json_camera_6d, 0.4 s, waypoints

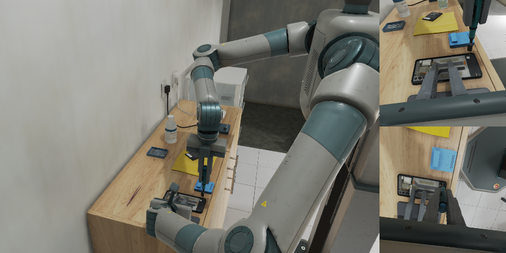R 52 187 977, -3 88 47, 97 15 -21, 14. L -30 269 995, 21 5 98, 97 15 -21, 22. Base. Camera 726, 3 -88 -47
{"right": {"position": [0.052, 0.187, 0.977], "rotation": [0.257, -0.449, 0.856, 0.966, 0.152, -0.211], "gripper": 0.014}, "left": {"position": [-0.030, 0.269, 0.995], "rotation": [0.156, -0.988, 0.013, 0.966, 0.150, -0.210], "gripper": 0.022}, "base": [0.000, 0.000, 0.000]}

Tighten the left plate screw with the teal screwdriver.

{"right": {"position": [0.051, 0.190, 0.978], "rotation": [0.695, -0.318, 0.645, 0.718, 0.349, -0.602], "gripper": 0.000}, "left": {"position": [-0.029, 0.272, 0.995], "rotation": [0.156, -0.988, 0.021, 0.966, 0.148, -0.210], "gripper": 0.022}, "base": [0.000, 0.000, 0.000]}
